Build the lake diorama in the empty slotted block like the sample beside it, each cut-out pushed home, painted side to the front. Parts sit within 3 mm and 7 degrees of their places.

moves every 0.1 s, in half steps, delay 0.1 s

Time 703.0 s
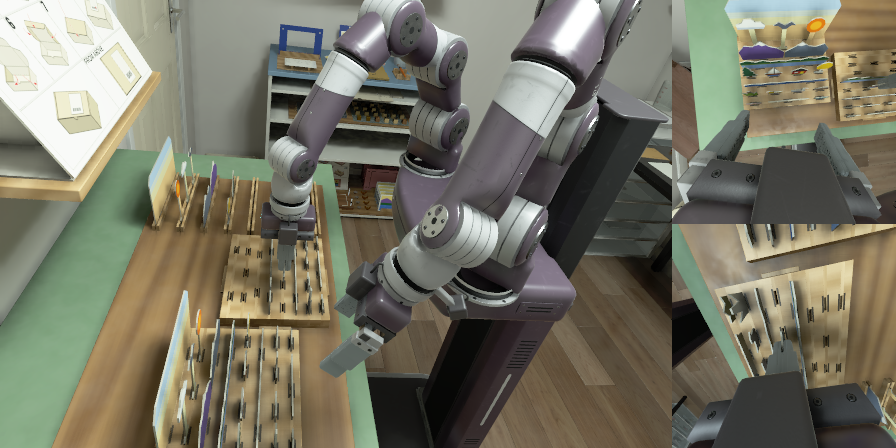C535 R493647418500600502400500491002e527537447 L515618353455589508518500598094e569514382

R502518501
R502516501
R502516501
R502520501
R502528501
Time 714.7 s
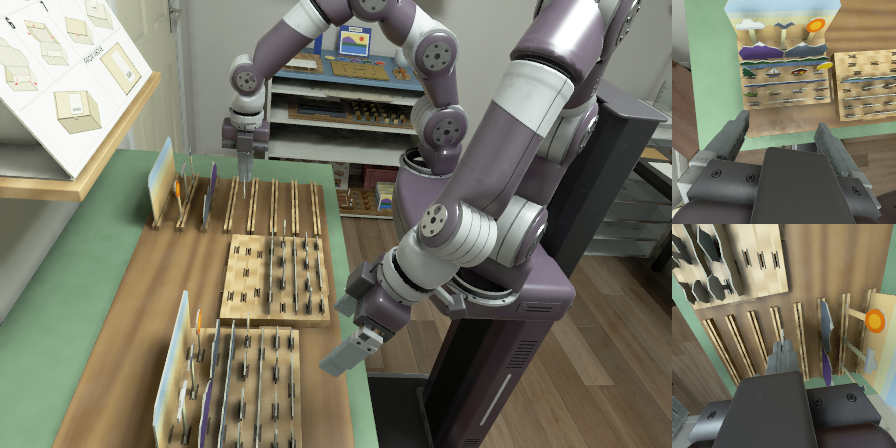C535 R466632468500600501400500490002e520530476 L514618353455589508518500598094e569514382

R547486395
R547488395
R547490395
R546492396
R546496396
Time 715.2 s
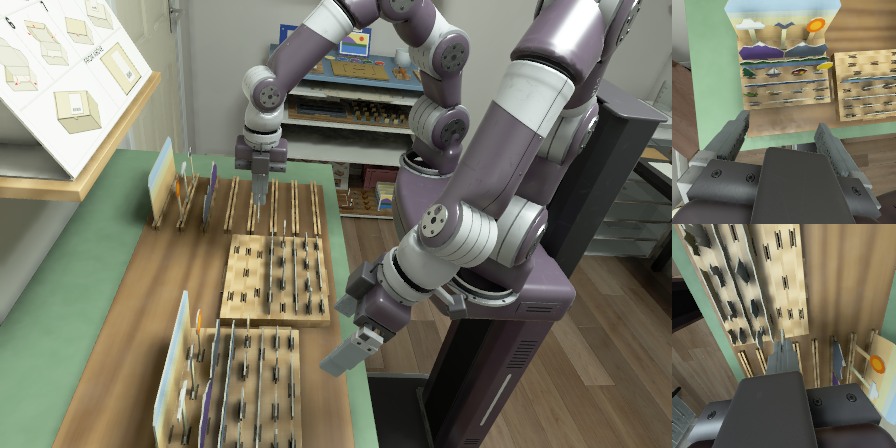C535 R478628441500600501400500490002e527527464 L515618353455589508518500598094e569514382

R547500395
R547502395
R546508396
R544518400
R533546424500502500500
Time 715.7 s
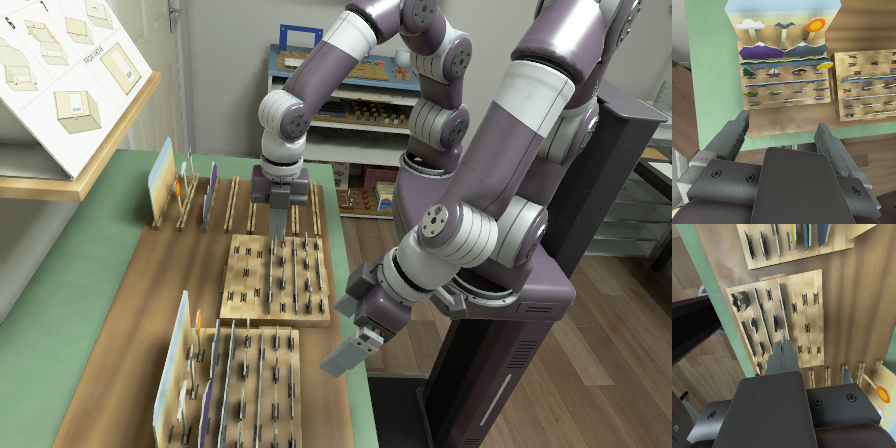C535 R490628414500600502400500490002e532530451 L515618353455589508518500598094e569514382

R522568452
R511572479497500501500
R506562494
R502536501
hold
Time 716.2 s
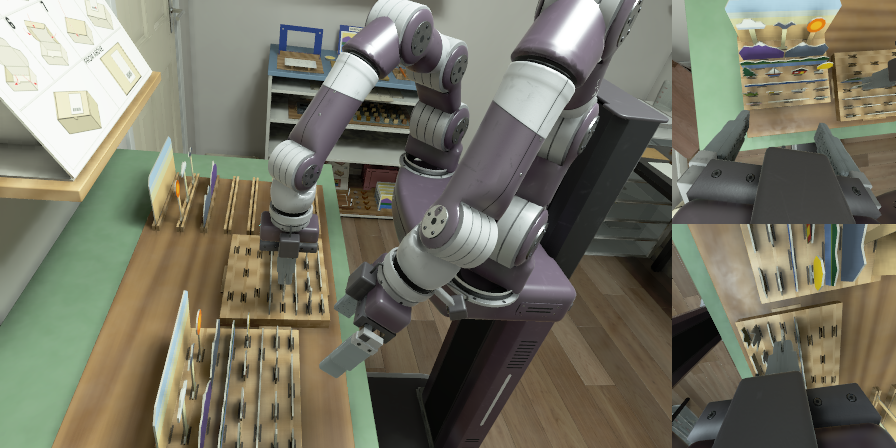C535 R495643402500600501400500491002e529539441 L515618353455589508518500598094e569514382

hold
hold
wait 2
R501498506
hold
hold
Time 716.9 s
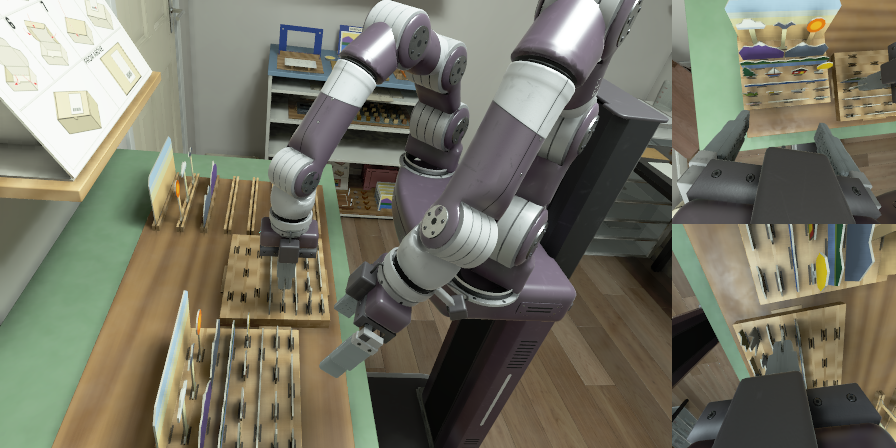C535 R495645403500600501400500491002e529540440 L515618353455589508518500598094e569514382

hold
R502508501
R502516501
R502518501
R502516501
R503518502
